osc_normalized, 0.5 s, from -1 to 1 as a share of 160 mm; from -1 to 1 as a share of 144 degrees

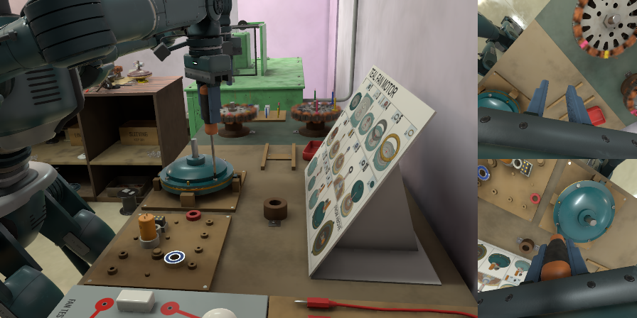R 442 -3 189, 0 0 -100, -65 76 0, 29. L 405 343 195, 0 0 -100, 82 57 0, 30. Base. Camera 616 -747 386, -15 92 -36, 99 14 -5

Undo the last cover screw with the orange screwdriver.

[0.006, 0.000, 0.003, 0.000, 0.001, -0.399, 0.99, 0.000, 0.000, 0.000, 0.000, 0.000, 0.000, 0.46, 0.000, 0.000, 0.000]
